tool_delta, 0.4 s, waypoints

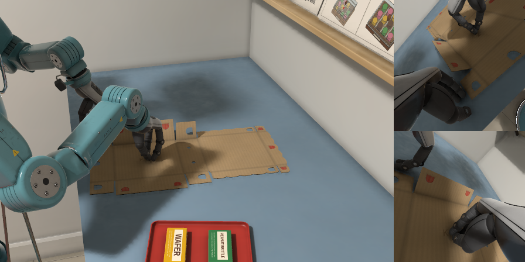R -123 660 1065, 0 100 0, 49 0 87, 0, tips 13 41 121, 23 47 124, 3 48 124. L -287 655 1188, -29 95 -5, -94 -30 -17, 20, tips 15 -29 124, 21 -64 125, 4 -64 125. Base. Camera 1475, 0 48 87, 100 0 0

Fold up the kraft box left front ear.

R501499505501500500500t500499500i501505502m499504501 L510499501500500500501t500500500i500500500m500499500 B500500500
